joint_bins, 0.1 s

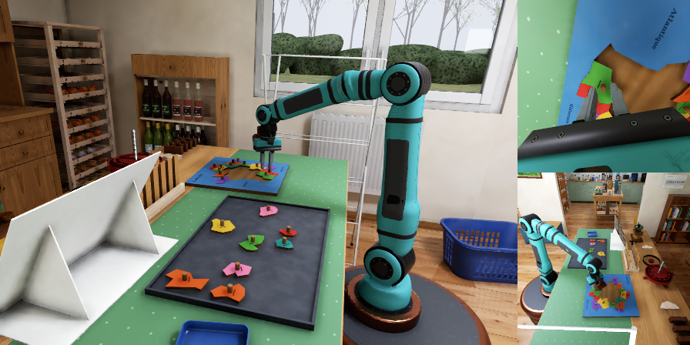R joints 31 0 112 0 67 28, 552 -296 60, 0 0 -100, 86 51 0, 24. Camera 349 1089 527, 16 -93 -33, -98 -18 4

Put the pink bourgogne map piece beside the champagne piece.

124 125 129 128 130 117 57
